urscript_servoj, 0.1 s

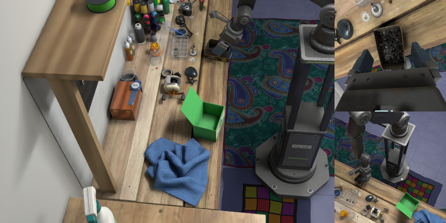R joints 25 45 124 155 19 -165, 388 -108 62, 48 -7 -88, -23 -97 -4, 94. Camera 330 1163 1254, 15 -60 -79, -99 -14 -9
servoj([0.4449, 0.7868, 2.1716, 2.6981, 0.3323, -2.8876])
rq_move(0)

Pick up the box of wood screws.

servoj([0.4394, 0.8758, 2.1168, 2.7439, 0.3510, -2.9314])
rq_move(16)
